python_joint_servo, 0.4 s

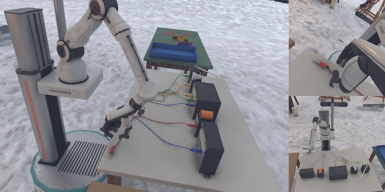R joints 27 40 106 -48 79 150, 396 -302 45, 1 -17 -99, -100 -1 -1, 12, tips 25 43 154, 25 91 157, 9 62 105, -14 57 94, -31 55 84. Torso joints 541. Base. Camera 567 -986 716, -6 86 -51, 99 12 8
arm.servo_j([0.467, 0.701, 1.842, -0.835, 1.380, 2.624])
arm.gripper.move(0.012)
arm.move_thumb(0.025, 0.043, 0.154)
arm.move_index(0.025, 0.091, 0.157)
arm.move_middle(0.009, 0.062, 0.105)
arm.move_ring(-0.014, 0.057, 0.094)
arm.move_little(-0.031, 0.055, 0.084)
torso.move(0.541)
base.move(0.000, 0.000, 0.000)

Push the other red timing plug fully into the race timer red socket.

arm.servo_j([0.482, 0.725, 1.834, -0.846, 1.366, 2.636])
arm.move_index(0.025, 0.090, 0.157)
arm.move_little(-0.030, 0.056, 0.084)
